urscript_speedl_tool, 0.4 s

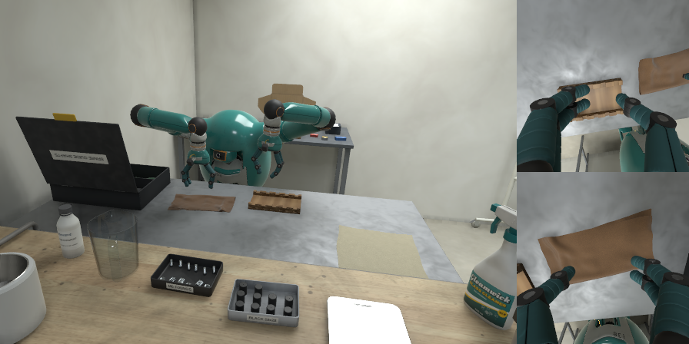R -219 528 1230, -1 100 1, -97 -1 23, 80, tips 0 -49 145, 12 48 147, -12 48 147. L 45 442 1162, -7 100 2, -94 -7 33, 37, tips 0 28 145, 12 -27 147, -12 -26 147. Base. Camera 621, 1 36 93, 100 -3 0

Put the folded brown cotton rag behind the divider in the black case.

speedl(in_tool([-0.013, -0.016, 0.023, 0.01, 0.04, -0.37]), a=5) # right
rq_move(93) # right
set_thumb([0.000, 0.000, 0.000]) # right
set_index([0.000, 0.000, 0.000]) # right
set_middle([0.000, 0.000, 0.000]) # right
speedl(in_tool([-0.011, -0.025, -0.011, 0.02, 0.04, -0.37]), a=5) # left
rq_move(180) # left
set_thumb([0.000, 0.000, 0.000]) # left
set_index([0.000, 0.000, 0.000]) # left
set_middle([0.000, 0.000, 0.000]) # left
set_base([0.000, 0.000, 0.000])
